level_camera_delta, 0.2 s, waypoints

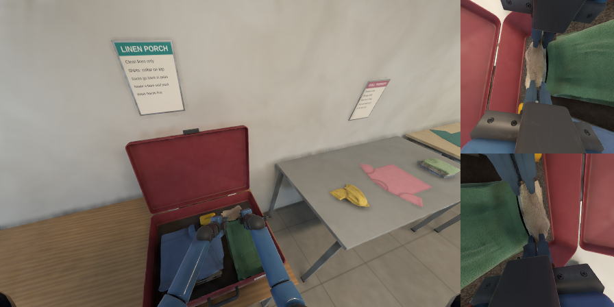R 72 834 485, -20 75 63, -22 -66 71, 8. L -28 836 455, 37 65 66, 15 66 -73, 8. Base. Head 0 38. Camera 916, 0 62 79, 100 0 0

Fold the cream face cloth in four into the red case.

R506514482488500497497 L507515482487500496497 B500500500 E499500
